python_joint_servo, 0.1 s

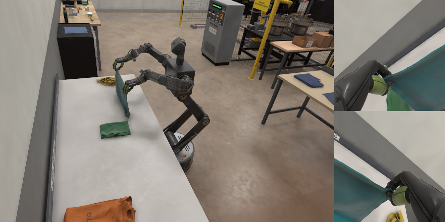R joints 109 71 -95 125 51 -64 64, 515 -275 1081, 39 0 -92, 92 -1 39, 0, tips 15 44 122, 22 58 125, 4 57 124, -13 54 122, -28 56 109. L joints 125 42 -113 125 51 -71 94, 511 127 1079, 38 0 -93, -93 0 -38, 0, tips 15 -42 123, 21 -58 125, 4 -57 125, -12 -52 122, -27 -54 109. Torso joints 385. Base. Camera 802 1637 2001, -32 -75 -58, -94 34 8
right.servo_j([1.904, 1.240, -1.662, 2.176, 0.891, -1.114, 1.118])
right.gripper.move(0.000)
right.move_thumb(0.015, 0.044, 0.122)
right.move_index(0.022, 0.058, 0.125)
right.move_middle(0.004, 0.057, 0.124)
right.move_ring(-0.013, 0.054, 0.122)
right.move_little(-0.028, 0.056, 0.109)
left.servo_j([2.182, 0.726, -1.978, 2.180, 0.882, -1.241, 1.639])
left.gripper.move(0.000)
left.move_thumb(0.015, -0.042, 0.123)
left.move_index(0.021, -0.058, 0.125)
left.move_middle(0.004, -0.057, 0.125)
left.move_ring(-0.012, -0.052, 0.122)
left.move_little(-0.027, -0.054, 0.109)
torso.move(0.385)
base.move(0.000, 0.000, 0.000)

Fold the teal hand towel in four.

right.servo_j([1.889, 1.170, -1.695, 2.064, 0.893, -1.061, 1.106])
right.move_thumb(0.018, 0.059, 0.116)
right.move_index(0.021, 0.048, 0.121)
right.move_middle(0.004, 0.053, 0.122)
left.servo_j([2.141, 0.695, -1.995, 2.070, 0.873, -1.173, 1.596])
left.move_thumb(0.017, -0.060, 0.115)
left.move_index(0.020, -0.045, 0.121)
left.move_middle(0.004, -0.051, 0.122)
torso.move(0.384)
